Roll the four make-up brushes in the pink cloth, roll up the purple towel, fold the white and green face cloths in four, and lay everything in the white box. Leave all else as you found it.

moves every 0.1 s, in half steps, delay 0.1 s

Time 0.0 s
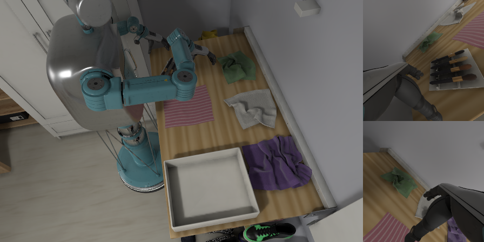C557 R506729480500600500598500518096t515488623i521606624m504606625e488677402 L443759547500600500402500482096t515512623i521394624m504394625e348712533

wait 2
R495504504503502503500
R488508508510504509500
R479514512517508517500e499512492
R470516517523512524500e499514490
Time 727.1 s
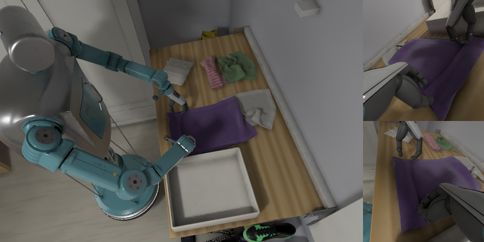C557 R476780387460591496559529576000t516547621i520554624m503556625e439703319 L470775442487598485401489513037t515479625i521427625m504427625e390721489

L501476491503480486500i500497500m500497500
L501482491503484490500t500503500i500497500m500497500
L500488494502488495500t500502500
L501494497
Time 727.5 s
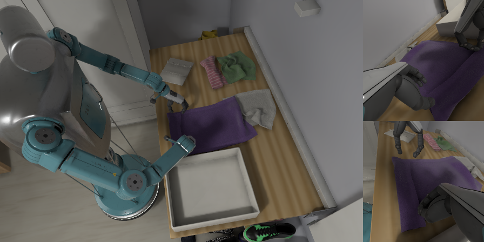C557 R476780387460591496559529576000t516547621i520554624m503556625e439703319 L471771440495599486400495501043t515482625i521424625m504424625e387723486

hold
hold
hold
Rt502511495i500490496m501494497 L495500498499496492500t500499500i500501500m500501500
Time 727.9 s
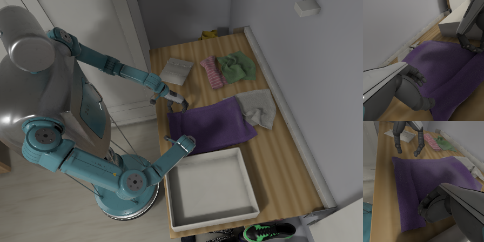C557 R476780387460591496559529576000t516547621i520555624m504556625e439703319 L471771440496599487400496499045t515483625i521423625m504423625e387723486

R503500501t501509497i500492497m501494498 L490498497500490483500t500498500i500502500m500502500
Rt501505498i500494498m501496498 L484498497502484476500t500495500i500503500m500501500
R503498501t500495502i501500500m500501500 L481498494503480471500t500498500m500502500
R503496501t499487503i501506501m500505500 L480498492503480471500t500497500i500502500
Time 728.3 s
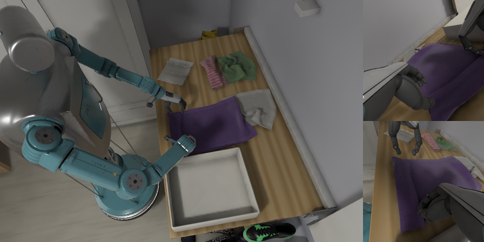C557 R477780387460591496559529576000t516544622i521555624m504556625e439703320 L468770439515598489402514488039t515480625i521426625m504425625e378727484

Ri500505501m500504501 L480496492504482475500t500501500m500502500
R501496502t499487502i500508501m500507501 L483498493503488484500t500501500
R499494503500502500500t500495500i500502500m500502500 L485500495503494490500t500501500
R499490503502506495500t500494500i500505500m500505500 L487500494
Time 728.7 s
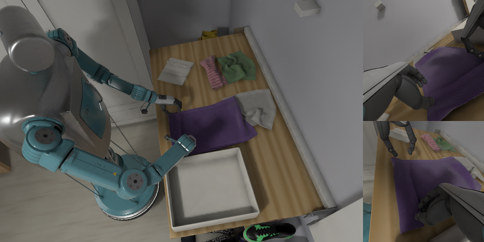C557 R477779388460591497559529575016t515531625i521562625m504562626e439703320 L466770438526596492405524481039t515480625i521427625m504426625e369731480

R497486503503512490500t500499500i500501500m500501500e496492472 L487502494
R493480505505520485500t500495500i500505500m500505500 L488502496
R491474505506526481500t500498500i500502500m500502500 L488502496500498500500
R487476507507528478500t500496500i500505500m500504500 L490502495
